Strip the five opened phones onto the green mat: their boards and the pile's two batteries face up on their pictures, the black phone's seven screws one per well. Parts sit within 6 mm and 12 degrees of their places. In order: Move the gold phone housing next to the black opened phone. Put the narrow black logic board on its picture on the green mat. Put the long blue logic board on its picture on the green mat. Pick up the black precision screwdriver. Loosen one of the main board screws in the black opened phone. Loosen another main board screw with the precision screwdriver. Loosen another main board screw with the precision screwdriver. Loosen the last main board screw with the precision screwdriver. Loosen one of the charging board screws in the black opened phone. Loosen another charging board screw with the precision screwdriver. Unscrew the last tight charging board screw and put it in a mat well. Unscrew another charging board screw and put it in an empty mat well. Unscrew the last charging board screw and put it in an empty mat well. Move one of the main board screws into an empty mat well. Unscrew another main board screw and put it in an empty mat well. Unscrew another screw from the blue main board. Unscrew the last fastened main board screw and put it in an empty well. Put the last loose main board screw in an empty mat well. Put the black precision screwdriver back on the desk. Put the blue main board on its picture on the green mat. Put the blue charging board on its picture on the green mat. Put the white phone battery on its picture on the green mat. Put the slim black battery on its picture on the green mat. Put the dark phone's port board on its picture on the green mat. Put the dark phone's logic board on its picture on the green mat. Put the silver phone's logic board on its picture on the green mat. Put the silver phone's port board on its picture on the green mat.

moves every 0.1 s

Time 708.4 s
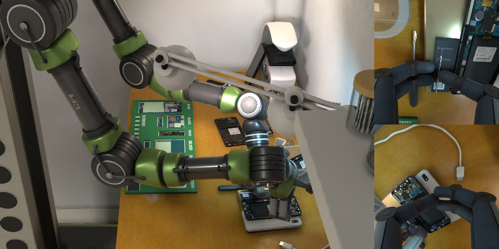C536 R560748500518598505457512411000t500495629i512505630m488505630e460710504 L545760530501600492511492401006t500511626i512488629m488488629e469702597

Lt500509503i500493501m500493501
Lt500510503i500491501m500492501
Lt500510503
Lt500509503
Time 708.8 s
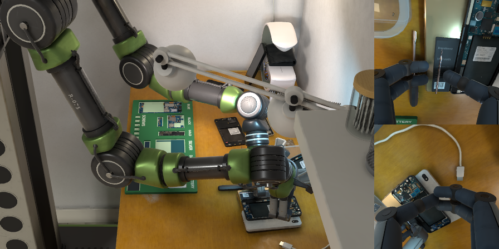C536 R560748500518598505457512411000t500495629i512505630m488505630e460710504 L545760530501600492510492401022t500519628i512480631m488481631e469702597

Li500499500
Lt500506503
L499500501t500505503
L498499501t500505503
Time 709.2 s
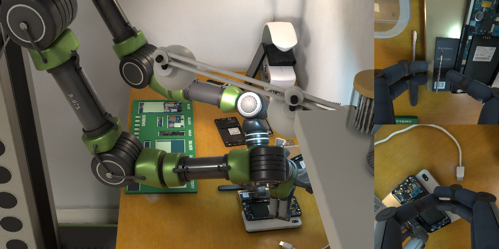C536 R560748500518598505457512411000t500495629i512505630m488505630e460710504 L545760530501600492510492401026t500523629i512480631m488480631e469702597

L498495501
L499491500t500503502
L499485500t500501501
L500479500t500497499
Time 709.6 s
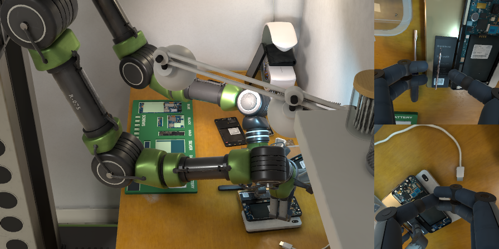C536 R561749500518598505457512411000t500495629i512505630m488505630e460710504 L545757530501600493510492401029t500526631i512480631m488480631e469702597

L499480501t500496498
L499486501
hold
Lt500499500
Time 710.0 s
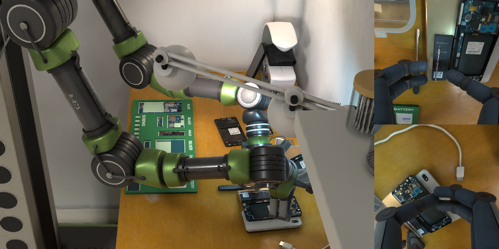C536 R560748500518598505457512411000t500495629i512505630m488505630e460710504 L545753530501600493510493401026t500522629i512480631m488480631e469702597

hold
hold
hold
hold
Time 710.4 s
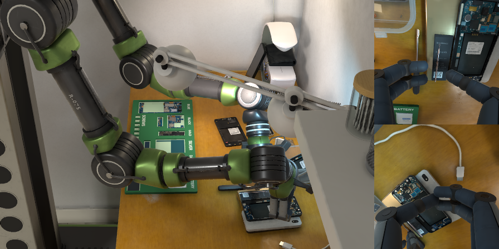C536 R561748500518598505457512411000t500495629i512505630m488505630e460710504 L545753530501600493510493401025t500522630i512480631m488480631e469702597

hold
hold
hold
hold
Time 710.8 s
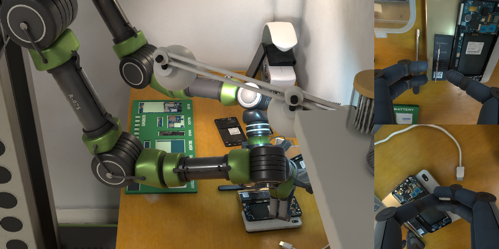C536 R561748500518598505457512411000t500495629i512505630m488505630e460710504 L545753530501600493510493401025t500522630i512480631m488480631e469702597

L499505499500499500500
L500512497500498500500
L500516496
L500515497500498500500
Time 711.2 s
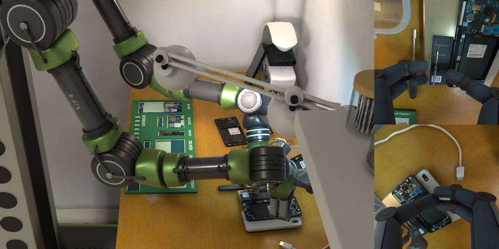C536 R560748500518598505457512411000t500495629i512505630m488505630e460710504 L546757529501600493512493401025t500522630i512480631m488480631e469702597

L499512498
L499509499
L499507500
L499505501
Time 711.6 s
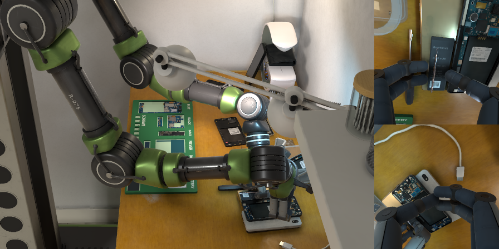C536 R560748500518598505457512411000t500495629i512505630m488505630e460710504 L546760529501600493513493401024t500520629i512480631m488480631e469702596

hold
hold
L498503501t500502501
Lt500503502
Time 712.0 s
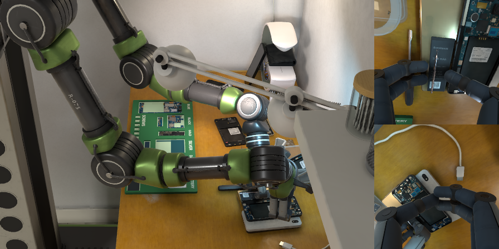C536 R560748500518598505457512411000t500495629i512505630m488505630e460710504 L546760529501600492513492401023t500520628i512480631m488480631e469702596

hold
hold
Lt500504503
Lt500501502i500502500m500503500
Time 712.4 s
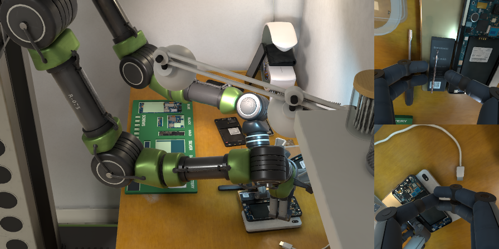C536 R560748500518598505457512411000t500495629i512505630m488505630e460710504 L546760529501600492513492401024t500520628i512480631m488480631e469702596

Lt500497501i500505500m500505500
Lt500496501m500505500
Lt500501501i500501500m500501500
Lt500499500i500501499m500502499
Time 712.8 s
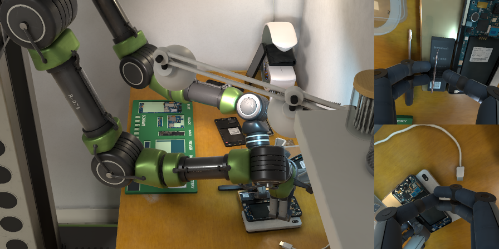C536 R560748500518598505457512411000t500495629i512505630m488505630e460710504 L546760529501600492513492401018t500517628i512483631m488483631e469702596

Lt500499499m500503498
Lt500498500i500502499
Lt500498500m500503499
hold
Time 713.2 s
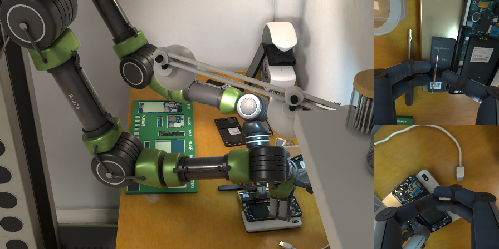C536 R560748500518598505457512411000t500495629i512505630m488505630e460710504 L546760529501600493513492401015t500516627i512484630m488483630e469702596

Lt500498500i500503499m500504499
hold
Lt500498500i500503499m500505499
L499501501t500497499i500504499
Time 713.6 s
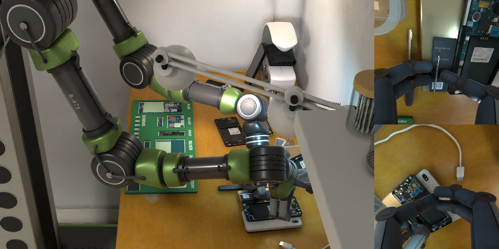C536 R560748500518598505457512411000t500495629i512505630m488505630e460710504 L545760529501600493513493401011t500513627i512486629m488486630e469702596

Lt500497499m500505498
Li500504499
L499499501t500499501i500502500m500503499
L499496501t500501502m500501500
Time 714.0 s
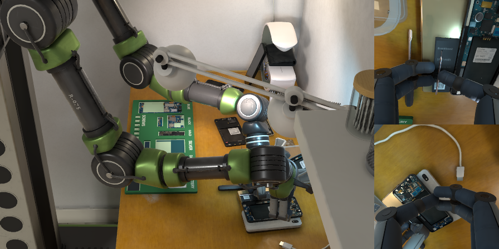C536 R561748500518598505457512411000t500495629i512505630m488505630e460710504 L545760529501600493513493401005t500511626i512489629m488489629e469702596

L499494501i500500501
L499492500t500503502i500498501m500498501
L499488500t500504502i500497501m500496501
L499483501i500497501m500496501
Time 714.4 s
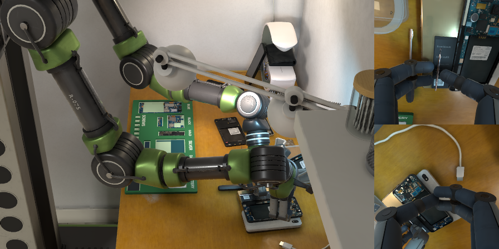C536 R561748500518598505457512411000t500495629i512505630m488505630e460710504 L545758529501600493513493401010t500514629i512487630m488487630e469702596

L499485501
L499490501
hold
hold
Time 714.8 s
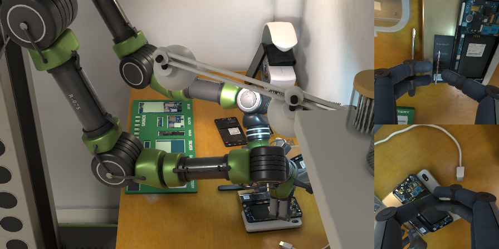C536 R560748500518598505457512411000t500495629i512505630m488505630e460710504 L545755529501600493513493401013t500515629i512486630m488485630e469702596

hold
hold
Lt500503500i500497500m500497500
Lt500506500i500494500m500494500
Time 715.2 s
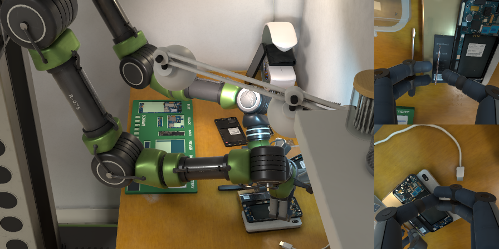C536 R561748500518598505457512411000t500495629i512505630m488505630e460710504 L545755529501600493513493401016t500517629i512484631m488484630e469702596

Lt500506500
Li500496500
hold
L499498501
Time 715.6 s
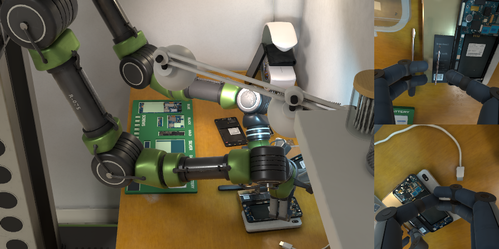C536 R561748500518598505457512411000t500495629i512505630m488505630e460710504 L545755529501600493513493401025t500522629i512480631m488480630e469702596

L499495501
L499491501
L499487501
L499482501
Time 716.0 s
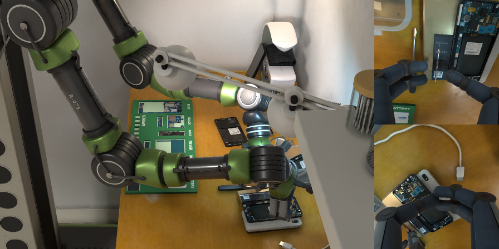C536 R561748500518598505457512411000t500495629i512505630m488505630e460710504 L545752529501600493513493401025t500522629i512479631m488480630e469702596

L499479501
L499482501
hold
hold
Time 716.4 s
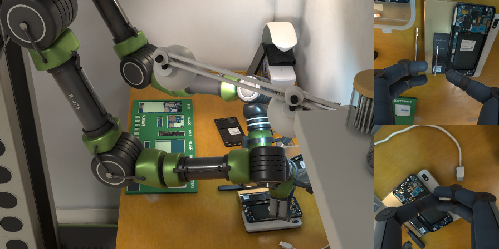C536 R560748500518598505457512411000t500495629i512505630m488505630e460710504 L545747529501600493513493401025t500522629i512479631m488480630e470701596

hold
hold
hold
hold
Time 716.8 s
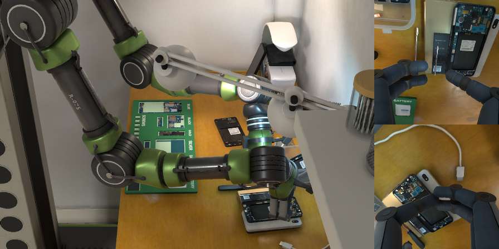C536 R561748500518598505457512411000t500495629i512505630m488505630e460710504 L545747529501600493513493401025t500522629i512479631m488480630e470701596

hold
hold
hold
hold
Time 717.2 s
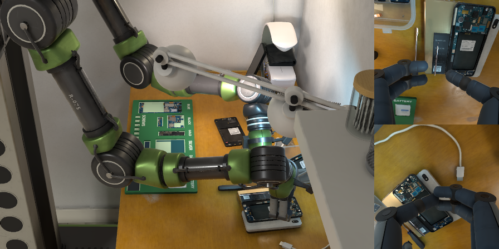C536 R561748500518598505457512411000t500495629i512505630m488505630e460710504 L545747529501600493513493401025t500522629i512479631m488480630e470701596

hold
hold
hold
hold
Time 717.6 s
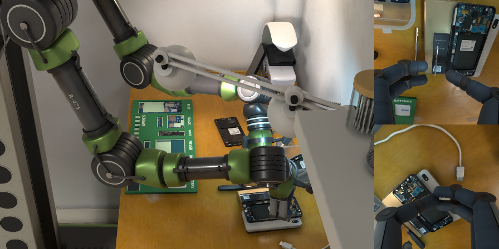C536 R561749500518598505457512411000t500495629i512505630m488505630e460710504 L545747529501600493513493401025t500522629i512479631m488480630e470701596

hold
hold
hold
hold
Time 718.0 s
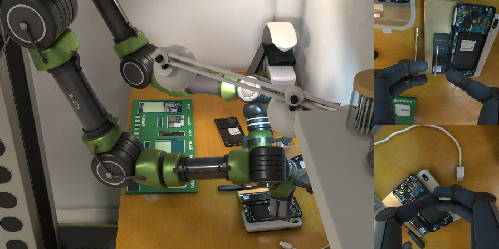C536 R561748500518598505457512411000t500495629i512505630m488505630e460710504 L545747529501600493513493401025t500522629i512479631m488480630e470701596

hold
hold
hold
hold
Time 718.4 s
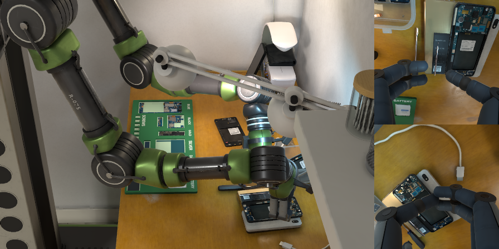C536 R561749500518598505457512411000t500495629i512505630m488505630e460710504 L545747529501600493513493401025t500522629i512479631m488480630e470701596

hold
hold
hold
hold
